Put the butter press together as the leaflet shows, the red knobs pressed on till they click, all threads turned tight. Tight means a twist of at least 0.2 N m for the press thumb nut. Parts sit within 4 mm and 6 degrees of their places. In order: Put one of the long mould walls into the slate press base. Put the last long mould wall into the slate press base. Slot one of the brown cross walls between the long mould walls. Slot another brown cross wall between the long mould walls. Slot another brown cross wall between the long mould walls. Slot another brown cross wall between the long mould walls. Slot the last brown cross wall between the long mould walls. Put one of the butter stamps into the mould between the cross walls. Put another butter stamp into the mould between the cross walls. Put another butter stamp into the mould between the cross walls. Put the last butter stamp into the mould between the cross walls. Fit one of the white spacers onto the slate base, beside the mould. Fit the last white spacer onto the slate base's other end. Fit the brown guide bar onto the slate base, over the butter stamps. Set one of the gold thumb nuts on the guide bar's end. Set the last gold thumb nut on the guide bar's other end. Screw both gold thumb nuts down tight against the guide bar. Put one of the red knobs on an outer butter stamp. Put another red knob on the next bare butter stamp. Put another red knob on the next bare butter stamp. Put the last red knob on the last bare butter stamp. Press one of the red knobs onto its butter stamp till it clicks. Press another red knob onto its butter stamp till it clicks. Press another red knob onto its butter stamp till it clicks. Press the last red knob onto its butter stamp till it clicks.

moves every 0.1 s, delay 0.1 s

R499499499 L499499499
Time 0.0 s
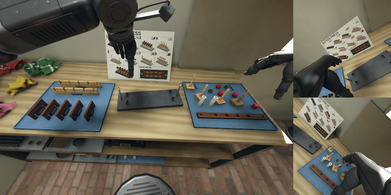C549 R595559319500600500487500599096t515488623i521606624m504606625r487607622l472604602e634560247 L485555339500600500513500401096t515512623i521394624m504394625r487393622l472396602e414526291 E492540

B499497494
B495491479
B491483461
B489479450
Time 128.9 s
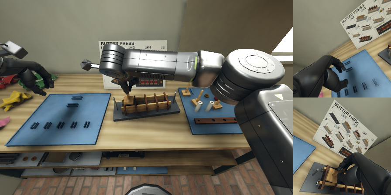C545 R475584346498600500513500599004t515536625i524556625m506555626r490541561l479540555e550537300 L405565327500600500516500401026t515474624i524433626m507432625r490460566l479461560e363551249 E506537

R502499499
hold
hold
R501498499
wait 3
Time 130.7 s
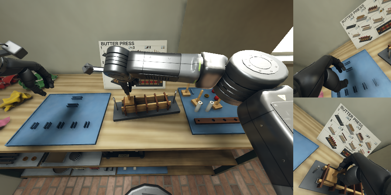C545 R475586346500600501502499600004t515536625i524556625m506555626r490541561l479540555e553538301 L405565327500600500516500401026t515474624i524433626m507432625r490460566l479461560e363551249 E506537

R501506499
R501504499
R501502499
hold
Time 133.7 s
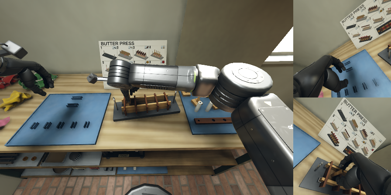C545 R475591345500600501502499600029t515525625i524569626m506568626r490540566l479539560e553544302 L405565327500600500516500401026t515474624i524433626m507432625r490460566l479461560e363551249 E506537

R518468506
R533468512e524483497
R545476515e534488496
R550486517e538496495
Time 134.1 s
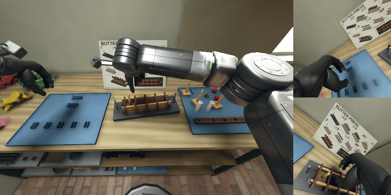C546 R487580350500600501502499600029t515525625i524569626m506568626r490540566l479539560e563538300 L405565327500600500516500401026t515474624i524433626m507432625r490460566l479461560e363551249 E506537

R553492518e538501494
R554495519e538502492
R553497518
R554498518499501500500
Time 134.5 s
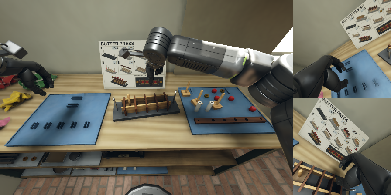C545 R505578357500600501502499600029t515525625i524569626m506568626r490540566l479539560e575539298 L405565327500600500516500401026t515474624i524433626m507432625r490460566l479461560e363551249 E506537

R554499519
R553499519
R553500519e527504488
R554500518e525503488
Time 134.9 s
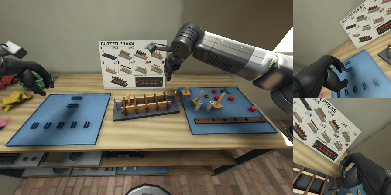C545 R529578366500600500503500600029t515525625i524569626m506568626r490540566l479539560e591542292 L404565327500600500516500401026t515474624i524433626m507432625r490460566l479461560e363551248 E506537

R554501518e522503488
R553502518500501500500
R552505519
R546514516
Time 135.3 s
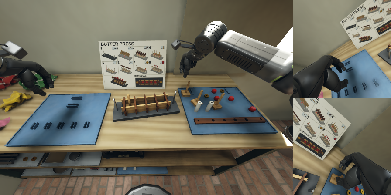C545 R548579373500600499503501600029t515525625i524569626m506568626r490540566l479539560e598543289 L404565327500600500516500401026t515474624i524433626m507432625r490460566l479461560e362552249 E506537

R529524510
R512528503501500500500
R502519499
R501508498
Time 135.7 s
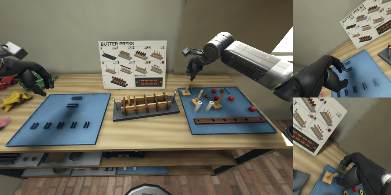C545 R558589377500600500503500600029t515525625i524569626m506568626r490540566l479539560e601549287 L404565327500600500516500401026t515474624i524433626m507432625r490460566l479461560e362551248 E506537

hold
hold
hold
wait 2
R501509499
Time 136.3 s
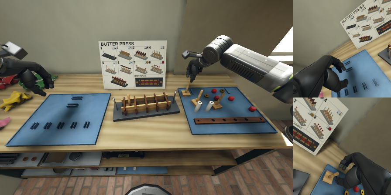C545 R558590377500600500504500600029t515525625i524569626m506568626r490540566l479539560e602550286 L404565327500600500516500401026t515474624i524433626m507432625r490460566l479461560e362551248 E506537

R501518499
R501524499e501508500
R501522500t500505500i500496500m500496500
R501518499t500507500i500494500m500494500
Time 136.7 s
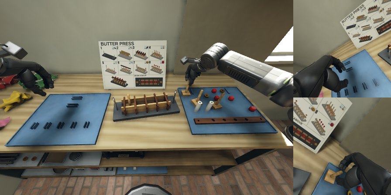C545 R558597376500600500504500600029t515525625i524569626m506568626r490540566l479539560e602552286 L404565327500600500516500401026t515474624i524433626m507432625r490460566l479461560e362551248 E506537

R501513499m500494500
R501506499t500506500i499494500m500494500
R501502499t500506500i499494500m500494500
Rt500506499i500494499m500494499
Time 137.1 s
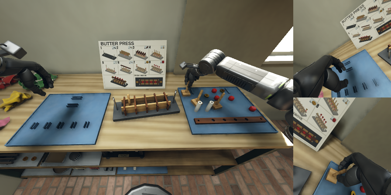C545 R558602377500600500504500600013t515533625i524561626m506561626r490540566l479539560e602555286 L404565327500600500516500401026t515474624i524433626m507432625r490460566l479461560e362551248 E506537

Rt500506499i500494499m500494499
Ri500495500m500494500
Rt500501499i500501500m500499499
Rt500505498i499500499m500498498r500500499l500500499
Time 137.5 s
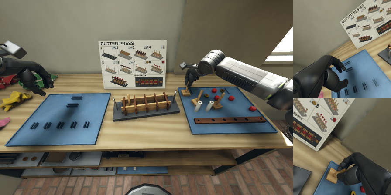C545 R558602376500600500504500600005t516536625i524556626m506556626r490540566l479539560e602555286 L404565327500600500516500401026t515474624i524433626m507432625r490460566l479461560e362551248 E506537

Rt500506498m500499498r500500497l500500498
Rt500506499i500498500m500497499l500500497
Rr500500497
hold
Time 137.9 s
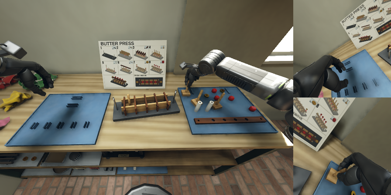C545 R558602376500600500504500600005t516537625i524557626m506557626r491540563l479539557e602555286 L404565327500600500516500401026t515474624i524433626m507432625r490460566l479461560e362551248 E506537

R500494499r499501498l500501498
R500485499
R499470499
R496455498
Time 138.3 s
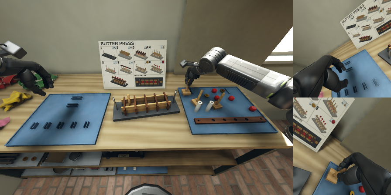C546 R558597376500600500504500600005t516537625i524557626m506557626r490541561l478540555e602553286 L404565327500600500516500401026t515474624i524433626m507432625r490460566l479461560e362551248 E506537

R488448497e491474505
R476450496
R465461494500499500500
R455474493500497500500
